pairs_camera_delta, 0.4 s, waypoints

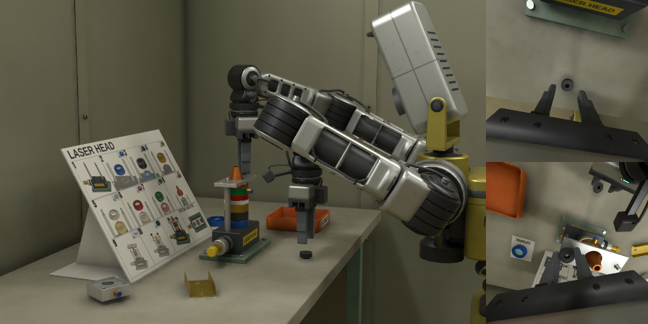R 3 13 1652, 0 99 14, 18 14 -97, 27. L 140 164 1567, 1 99 14, 38 -13 91, 42. Base. Camera 441, 0 -99 -14

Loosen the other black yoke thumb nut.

R: position x=+0 y=+1 z=+0 rotation rx=+0.0 ry=+0.2 rz=+0.0 grip=+15 | L: position x=+0 y=+0 z=+0 rotation rx=+0.0 ry=-0.2 rz=+0.0 | base forward=+0 left=+0 turn_left=+0.0
